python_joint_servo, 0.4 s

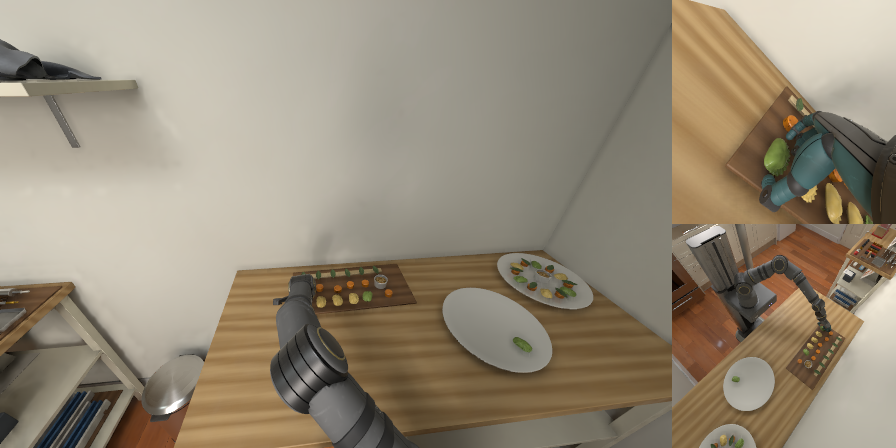R joints -53 57 -44 80 37 23 7, 606 208 17, 0 0 -100, 100 -4 0, 38, tips 13 4 95, 13 74 96, 5 37 62. Torso joints 535. Base. Camera 29 151 690, 85 -8 -52, -9 -100 0
arm.servo_j([-0.920, 0.991, -0.759, 1.398, 0.652, 0.399, 0.116])
arm.gripper.move(0.038)
arm.move_thumb(0.013, 0.004, 0.095)
arm.move_index(0.013, 0.074, 0.096)
arm.move_middle(0.005, 0.037, 0.062)
torso.move(0.535)
base.move(0.000, 0.000, 0.000)

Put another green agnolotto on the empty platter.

arm.servo_j([-0.922, 1.005, -0.759, 1.393, 0.655, 0.394, 0.127])
arm.gripper.move(0.035)
arm.move_thumb(0.013, 0.007, 0.093)
arm.move_index(0.013, 0.071, 0.093)
